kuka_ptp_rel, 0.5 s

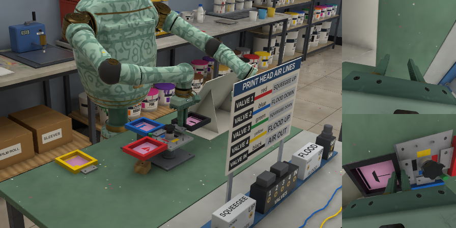R joints 72 16 -87 85 -141 102 36, 450 -41 133, 0 1 -100, 2 -100 -1, 12. L joints 63 26 -67 58 95 -102 -28, 559 239 101, 0 0 -100, 100 2 0, 50. Torso joints 479. Base. Camera 1451 -1226 830, -61 68 -39, 74 68 3

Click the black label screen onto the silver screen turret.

R: PTP_REL {A1 -0.45, A2 -0.08, A3 -0.19, A4 0.14, A5 -0.62, A6 -0.56, A7 0.62}
R: GRIP(0.3)
